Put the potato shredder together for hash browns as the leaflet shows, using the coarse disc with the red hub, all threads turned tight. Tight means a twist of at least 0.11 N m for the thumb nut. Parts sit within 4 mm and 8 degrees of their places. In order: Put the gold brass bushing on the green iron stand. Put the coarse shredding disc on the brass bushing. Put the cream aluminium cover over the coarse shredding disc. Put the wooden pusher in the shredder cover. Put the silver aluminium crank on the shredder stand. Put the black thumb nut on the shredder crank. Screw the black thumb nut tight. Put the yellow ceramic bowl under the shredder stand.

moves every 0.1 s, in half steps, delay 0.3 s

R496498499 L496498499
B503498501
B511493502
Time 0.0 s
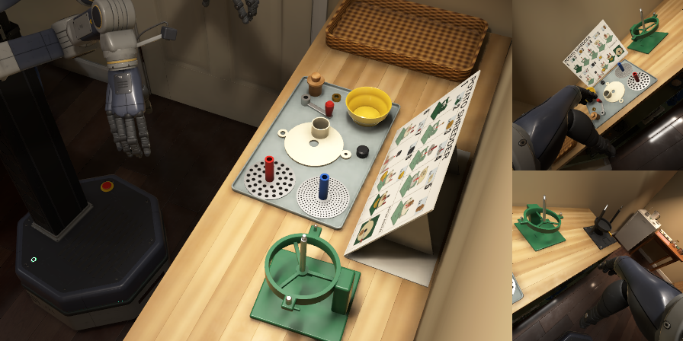C550 R441730467511599502504502400096t515488623i521606624m504606625r487607622l472604602e391725538 L479719553500600500415500553096t515512623i521394624m504394625r487393622l472396602e445712630

B523486504
R502504489 B534480506
B542474508
B548470509
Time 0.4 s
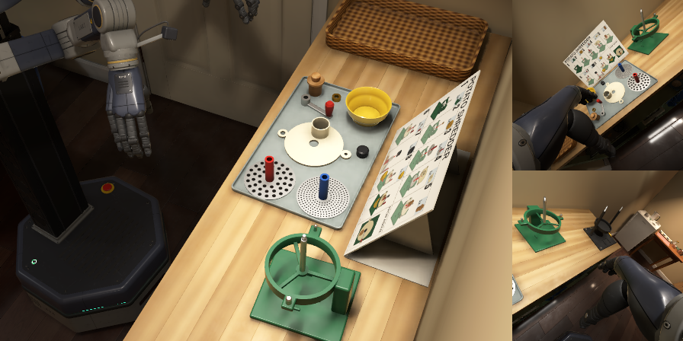C550 R443729464511599502505501400096t515488623i521606624m504606625r487607622l472604602e393725533 L481718550500600499415500553096t515512623i521394624m504394625r487393622l472396602e448712625

B553468510
B554468511
R498498503 B552469510
B548471509
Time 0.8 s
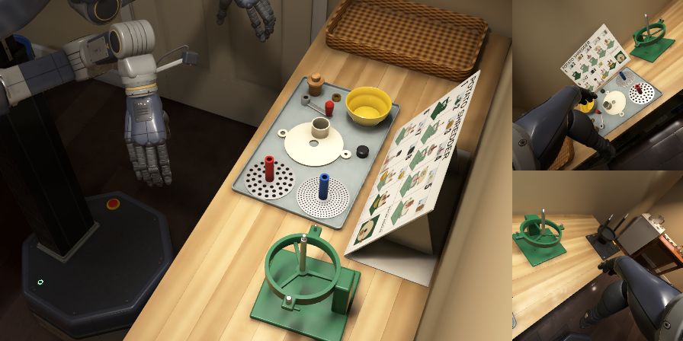C550 R457730444510599503508502400096t515488623i521606624m504606625r487607622l472604602e405725513 L492719530500600500414500551096t515512623i521394624m504394625r487393622l472396602e456712607

B542475508
B533480507
L495498504 B523486504
B511492502
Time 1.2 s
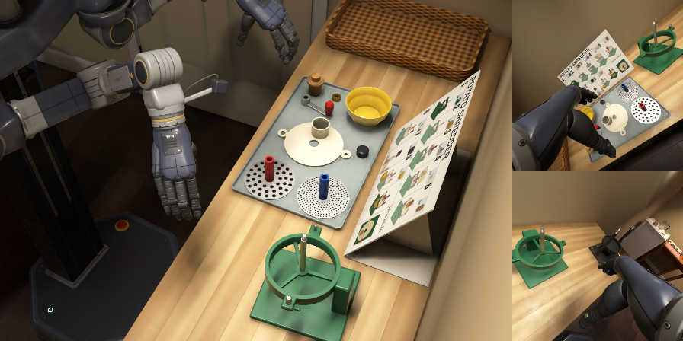C550 R471730425510599503510502401096t515488623i521606624m504606625r487607622l472604602e416725493 L504719512500600500412500548096t515512623i521394624m504394625r487393622l472396602e465712588

hold
hold
hold
hold
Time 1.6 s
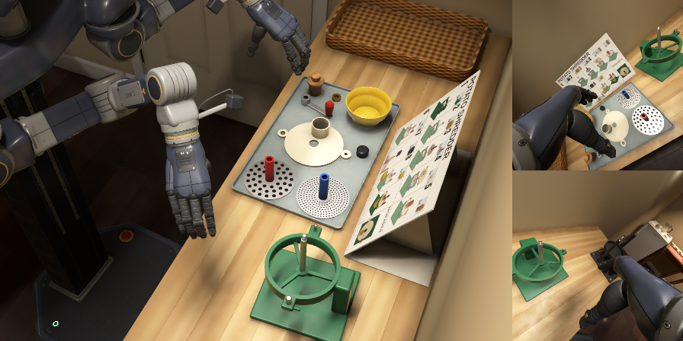C550 R475730419510599503511502401096t515488623i521606624m504606625r487607622l472604602e420725487 L507719507500600500412500547096t515512623i521394624m504394625r487393622l472396602e468712583

hold
L499498494
hold
hold
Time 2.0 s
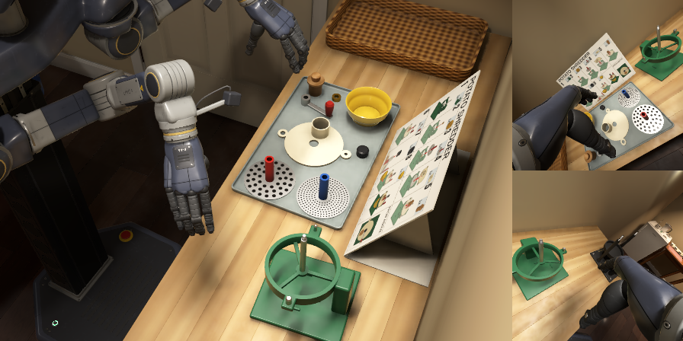C550 R475730420510599503511502401096t515488623i521606624m504606625r487607622l472604602e420725487 L507719508500600500412500547096t515512623i521394624m504394625r487393622l472396602e468712582

hold
hold
R498496499 L497494498
R497486498e501486498 L497484498e500486500
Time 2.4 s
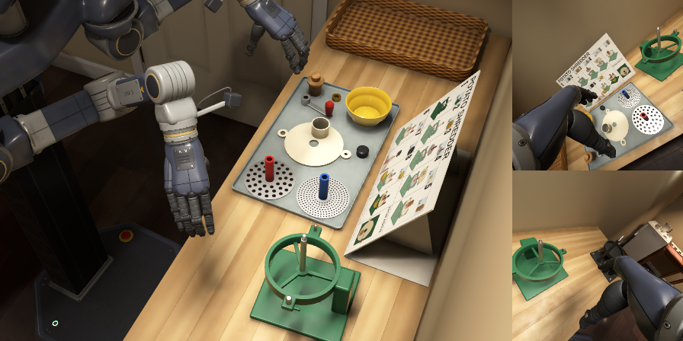C550 R475730420510599503511502401096t515488623i521606624m504606625r487607622l472604602e420725487 L507719508500600500412500547096t515512623i521394624m504394625r487393622l472396602e468712582

R497472498e500472500 L498472499e500474500
R496460499e501460498 L497460501e500464500
R496450499e504454498 L496450499e501456498
R498448499e504454498 L497448498e502454497
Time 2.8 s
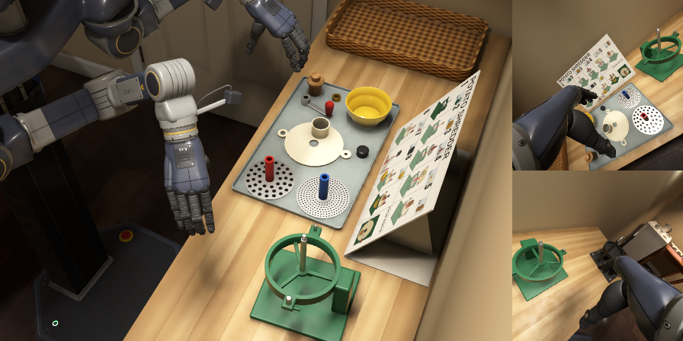C550 R475727420510599503511502401096t515488623i521606624m504606625r487607622l472604602e420722487 L507715508500600500412500547096t515512623i521394624m504394625r487393622l472396602e468709582

R498456499e504458498 L497456498e501460498
R498466499e501466498 L497464498e500468500
R496466499e500466500 L497464501e500468500
R496468499e500468500 L496466499e500468500
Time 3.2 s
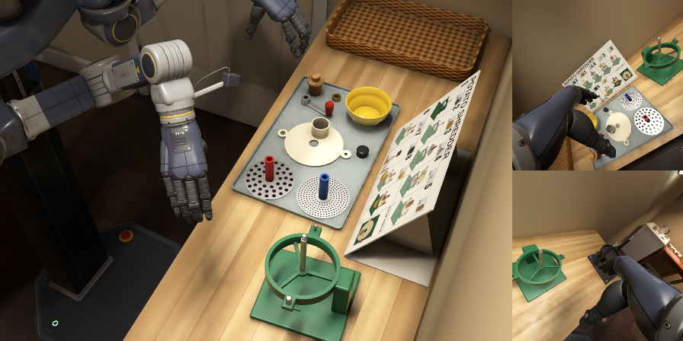C550 R475716420510599503511502401096t515488623i521606624m504606625r487607622l472604602e421712487 L507705508500600500412500547096t515512623i521394624m504394625r487393622l472396602e468699582

R497468501e501468498 L496468499e500470500
R498464499e501466498 L497464498e500466500
R497462498e501462498 L497462498e500464500
R497460498e500460500 L497460498e500462500
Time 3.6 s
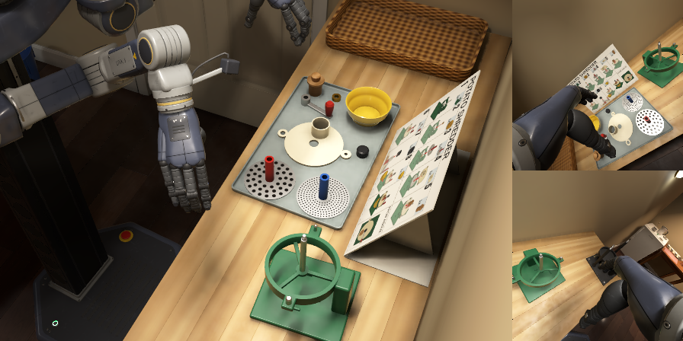C550 R475710420510599503511502401096t515488623i521606624m504606625r487607622l472604602e420705487 L507698508500600500412500547096t515512623i521394624m504394625r487393622l472396602e468692582

R496460499e500462500 L496460499e500462500
R496462499e500464500 L497460501e500464500
R496464499e500464500 L497462501e500466500
R498470499e498468499 L497470498e499470502
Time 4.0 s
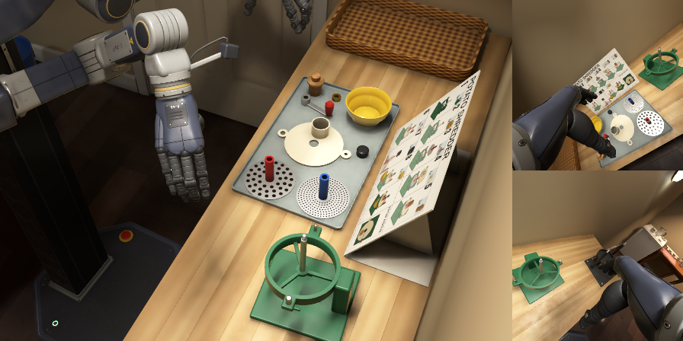C550 R475701420510599503511502401096t515488623i521606624m504606625r487607622l472604602e420697487 L507690508500600500412500547096t515512623i521394624m504394625r487393622l472396602e468683582

R498484499e497480501 L497482498e499480502
hold
hold
hold
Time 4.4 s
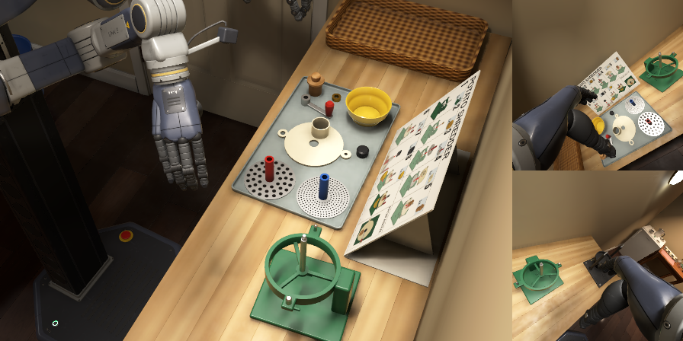C550 R475695420510599503511502401096t515488623i521606624m504606625r487607622l472604602e420690487 L507684508500600500412500547096t515512623i521394624m504394625r487393622l472396602e468677582

hold
L496498499
Lm500501500
Li498500500m500515500r500508501l500501501
R496498499 Li496500500m500547485r500538496l502520507
Li495500500m501555465r502563471l505552498
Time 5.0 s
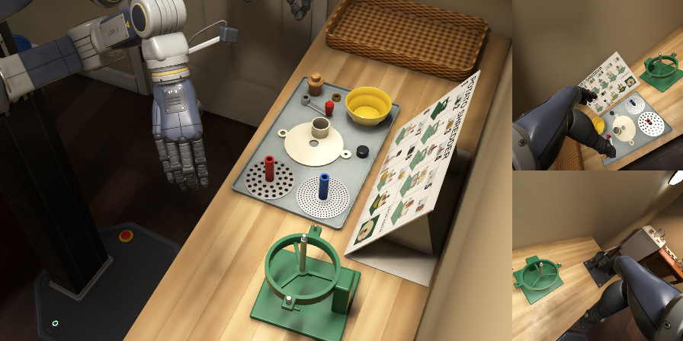C550 R475695420510599503511502401096t515488623i521606624m504606625r487607622l472604602e420690487 L507684508500600500412500547096t515512623i521394624m504394625r487393622l472396602e468677582

Lm502542453r502554450l507563471
Li498500500m502518464r502527451l505542452
Lr501505473l502513461
Ll500500485
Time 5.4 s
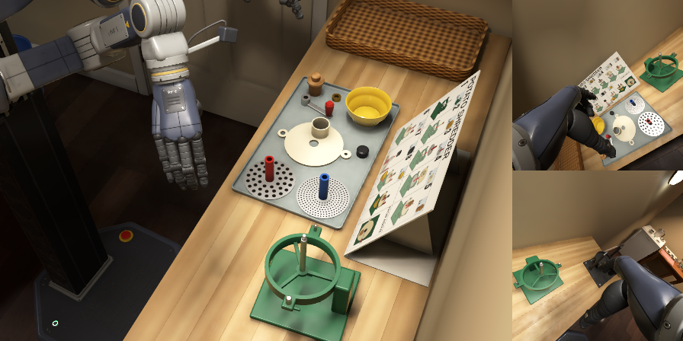C550 R475695420510599503511502401096t515488623i521606624m504606625r487607622l472604602e420690487 L507684508500600500412500547074t515512623i516395624m505451592r489455595l477448600e468677582

Lr501500498l501500498
R495498492501498498500 L499504502500498500500t500492501i500508501r500500498l501500497
R491500480502496494500 L503512507500496500500t500488501i500511501
R483500460502492489500 L509530515497492501500t500488501i500512501
